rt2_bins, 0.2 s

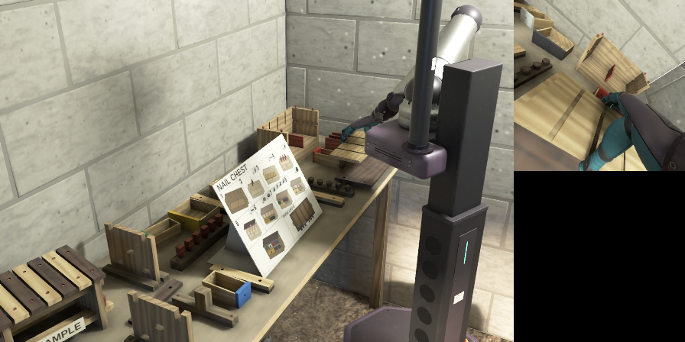R 416 -77 104, 9 4 -100, 89 44 9, 96, tips 16 -18 120, 21 112 121, 4 112 123, -13 111 119, -28 105 102. Base. Camera -1007 1295 930, 76 -49 -43, -55 -83 -3

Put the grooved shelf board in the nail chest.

0 159 143 128 130 124 128 0 128 128 128 128 128 128 128 128 128 128 128 128 128 128 128 128 128 128
